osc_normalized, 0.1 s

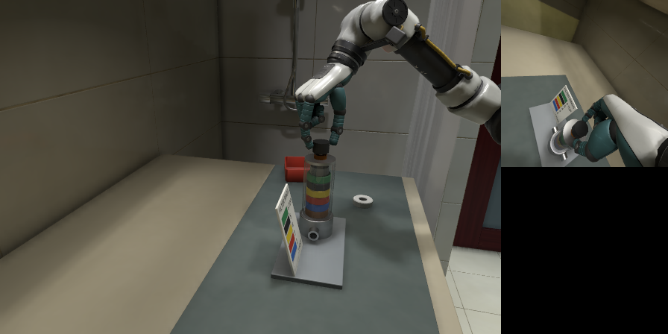R 577 -295 210, -5 11 -99, 93 38 0, 22, tips 15 21 124, 15 71 126, 7 45 63, -10 42 56, -22 42 51. Base. Camera 718 346 410, -2 -93 -37, -100 2 -1

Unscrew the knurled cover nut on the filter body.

[0.000, 0.001, -0.002, 0.000, 0.000, -0.315, 0.52, 0.000, 0.000, 0.000, 0.000, 0.000, 0.000, 0.000, 0.000, 0.019, 0.000, -0.006, 0.019, -0.001, -0.003, 0.009, 0.000, 0.000, 0.000]
